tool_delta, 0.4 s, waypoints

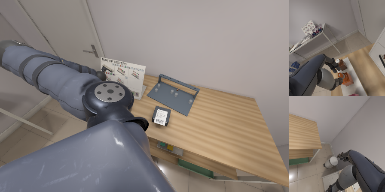R 469 198 -326, 0 100 0, 89 0 46, 96, tips 15 -12 123, 21 106 124, 4 106 125, -13 107 122, -28 104 102. L -371 573 502, -3 100 8, 99 4 -12, 20, tips 15 -30 125, 23 -64 125, 6 -65 125, -10 -43 56, -22 -42 52. Base. Head 63 51. Camera 724, 0 77 63, 100 0 0

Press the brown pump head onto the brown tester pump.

R499500500500500500500 L500501491500500500506t500503499i500497500m501498500r500503509l501502507 B500500500 E499500
